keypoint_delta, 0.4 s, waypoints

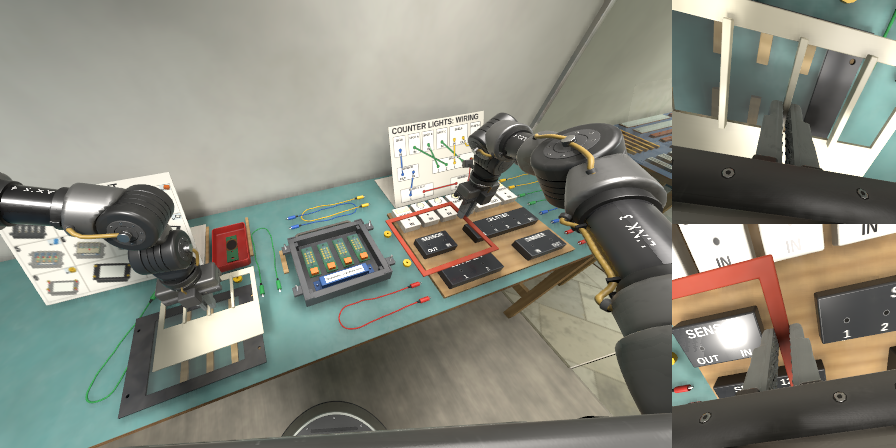R 413 558 557, 1 100 0, 94 -1 35, 13. L -305 558 253, 0 100 0, 94 0 34, 5. Base. Camera 1533, 0 74 67, 100 0 0

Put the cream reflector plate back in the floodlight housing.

R500501500512499504488499495 L624499581496501499505501502 B500500500
